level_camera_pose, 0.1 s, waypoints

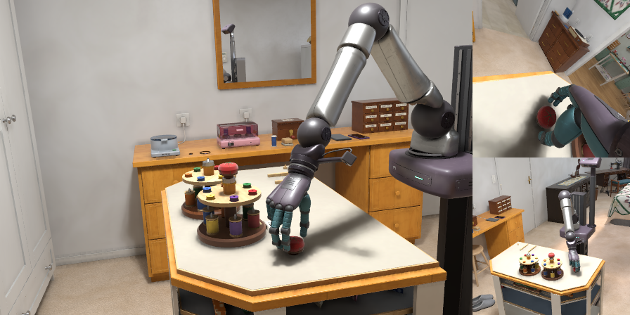R 105 384 859, 0 100 0, -66 0 -75, 62, tips 15 8 124, 24 85 126, 6 85 125, -10 40 66, -21 39 60. Base. Camera 432, -1 23 97, 100 5 0
R526596465500600500434500425062t500500500i500500500m500500500r500500500l500500500 B500500500

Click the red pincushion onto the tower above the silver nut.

R526596465500600500434500425063l500500499
